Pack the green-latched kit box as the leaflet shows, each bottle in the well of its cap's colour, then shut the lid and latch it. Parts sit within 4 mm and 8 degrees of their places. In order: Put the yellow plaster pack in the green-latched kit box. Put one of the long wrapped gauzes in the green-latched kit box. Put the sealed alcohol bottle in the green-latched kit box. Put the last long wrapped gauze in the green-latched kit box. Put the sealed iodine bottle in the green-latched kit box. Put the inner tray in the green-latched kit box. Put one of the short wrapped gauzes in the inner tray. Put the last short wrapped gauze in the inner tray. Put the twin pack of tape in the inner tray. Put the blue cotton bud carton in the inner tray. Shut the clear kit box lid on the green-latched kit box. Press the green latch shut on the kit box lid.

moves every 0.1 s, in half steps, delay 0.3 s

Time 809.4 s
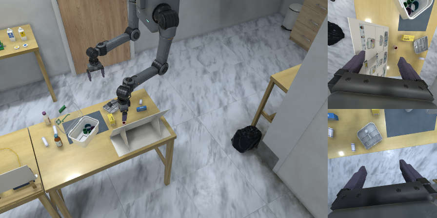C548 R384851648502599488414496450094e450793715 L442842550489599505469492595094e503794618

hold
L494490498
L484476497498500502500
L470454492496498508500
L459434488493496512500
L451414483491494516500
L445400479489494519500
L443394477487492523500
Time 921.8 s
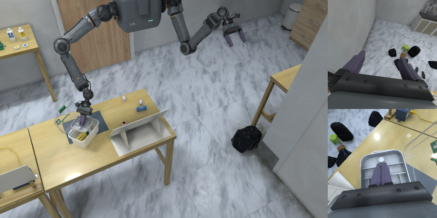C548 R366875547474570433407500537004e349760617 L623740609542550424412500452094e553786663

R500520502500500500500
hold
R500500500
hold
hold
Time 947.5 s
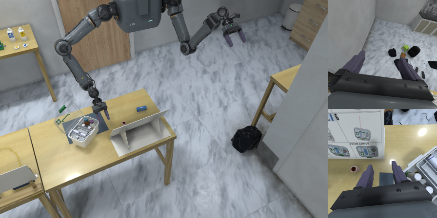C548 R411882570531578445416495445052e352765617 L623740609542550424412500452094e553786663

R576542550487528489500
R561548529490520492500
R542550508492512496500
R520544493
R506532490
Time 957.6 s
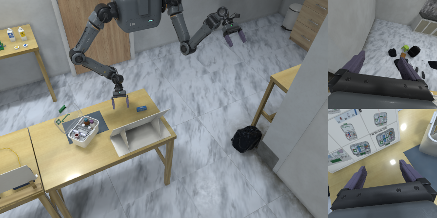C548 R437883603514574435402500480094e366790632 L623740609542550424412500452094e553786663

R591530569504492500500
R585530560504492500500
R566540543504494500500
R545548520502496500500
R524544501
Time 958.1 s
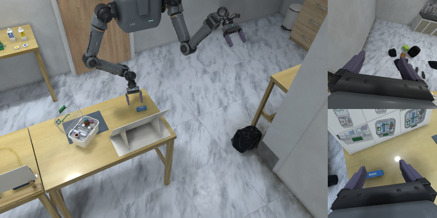C548 R462891622520577439404501470094e385803641 L623739609542550424412500452094e553786663

R508536494
R500520494
hold
R500500500
hold
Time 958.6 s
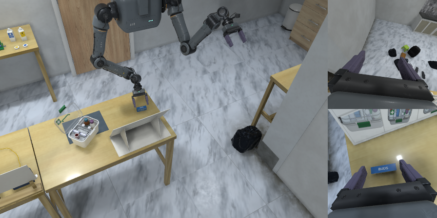C548 R469902624521577440405501469094e393806645 L623740609542550424412500452094e553786663

hold
R500502500
R500506498
R502508498
R502510498
R500510498
R500510496
R500510496
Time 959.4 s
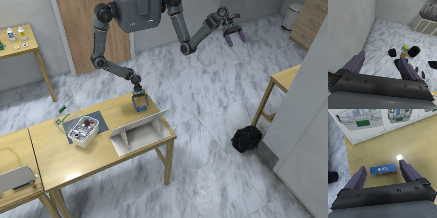C548 R469903623521577440405501469094e394806645 L623740609542550424412500452094e553786663

R502510498
R502510498
R500508496
R500504498
hold
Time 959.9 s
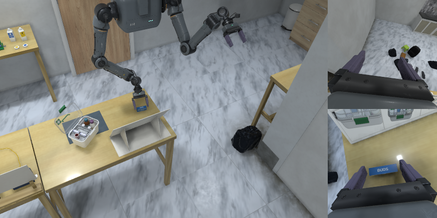C548 R469906623521577440405501469094e396807646 L623740609542550424412500452094e553786663

hold
R500500500500498500481
hold
hold
hold
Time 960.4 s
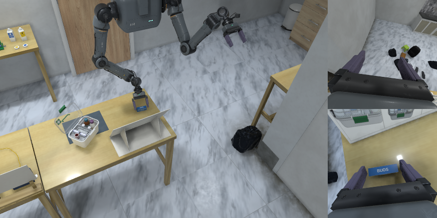C548 R469907622521577440405501468094e396807646 L623740609542550424412500452094e553786663

hold
hold
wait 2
R496486496
R489470489
R471458477
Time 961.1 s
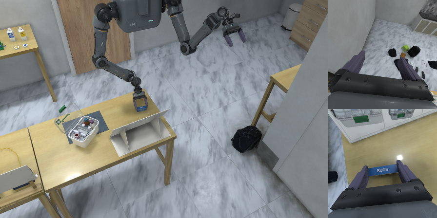C548 R469907622521577440405501468078e396807646 L623740609542550424412500452094e553786663

R454452462
R439448449
R427444440
R423446438
R421448436
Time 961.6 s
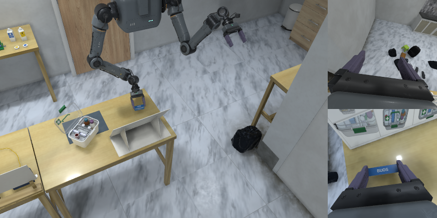C548 R462897616521577440405501468078e382801638 L623740609542550424412500452094e553786663

R421452436
R419454436500502500500
R417456436500508500500
R413460434500514500500
R411466433500520500500
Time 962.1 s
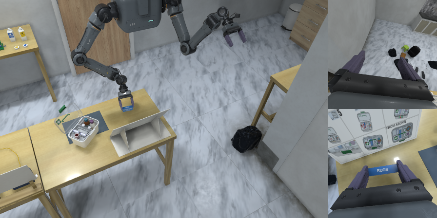C548 R440882598521577440405501468078e359783628 L623740609542550424412500452094e553786663

R409470433500526500500
R405476433500532502500
R403480433500534502500e477452489
R403488435500536500500
R401496435500536500500
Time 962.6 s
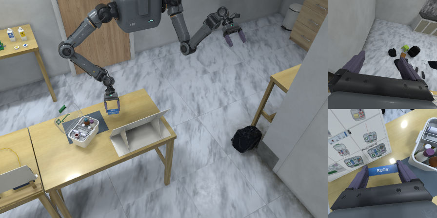C548 R415872580510577437401501486078e347766625 L623740609542550424412500452094e553786663

R401504439500536502500
R401508439500536502500
R405516443500532500500
R409524445500528500500
R426528456500520502500
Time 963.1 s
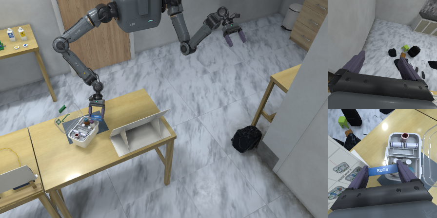C548 R387871562487577437402500521078e344759623 L623740609542550424412500452094e553786663

R447530469500514502500
R473532485500508500500
R492530496
R502518500
R500506500
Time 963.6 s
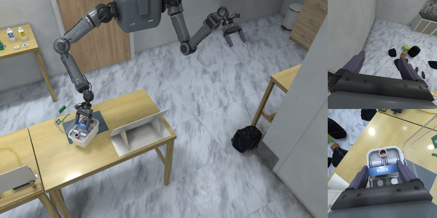C548 R367878549474577441409500541078e347764623 L623740609542550424412500452094e553786663

hold
hold
R502500502
R502504500
R500506498
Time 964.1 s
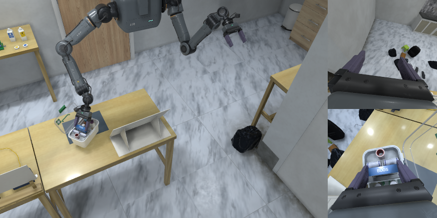C548 R367881549474577441409500541078e348765623 L623740609542550424412500452094e553786663

R502508498500498500500
R500508500
R500508500
R500508500
R500508500
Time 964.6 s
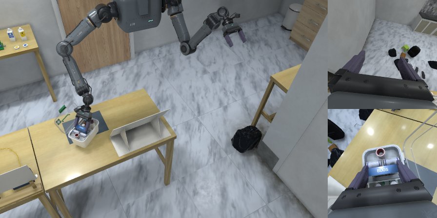C548 R367883549474577441408500540078e349767623 L623740609542550424412500452094e553786663

R500510500
R500510500
R500508500
hold
hold
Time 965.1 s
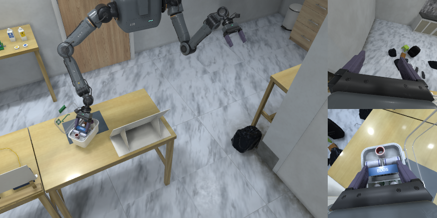C548 R367885549474577441408500540078e350769623 L623740609542550424412500452094e553786663

R500494502
R500486502
R500480498
R500482498
R500490500
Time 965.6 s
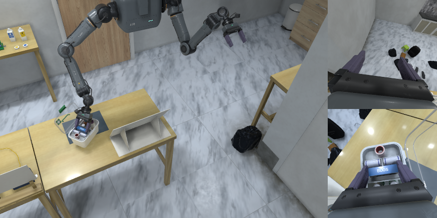C548 R367885549474577441408500540078e350768623 L623740609542550424412500452094e553786663

hold
hold
hold
hold
R500504500504500498500
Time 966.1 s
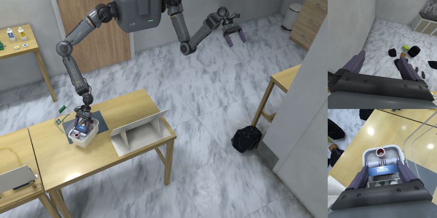C548 R367882549474577441408500540078e348766623 L623740609542550424412500452094e553786663

R500508498
R500510498
R500510500
R500510500
R500510500
R500510500
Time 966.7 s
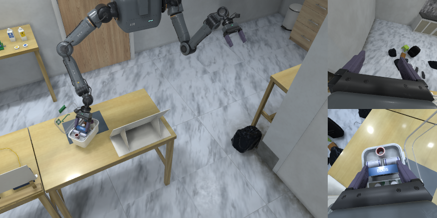C548 R367884549475578443408500540078e349767623 L623740609542550424412500452094e553786663

R500510500
R500510500
R500500500500500500500
R500500502
hold
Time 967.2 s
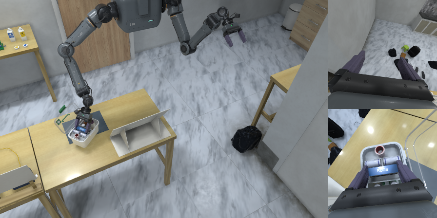C548 R367886549475578442408500540078e351769623 L623739609542550424412500452094e553786663

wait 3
R500500500
R500494500
R500488500
R500486500
R500488500
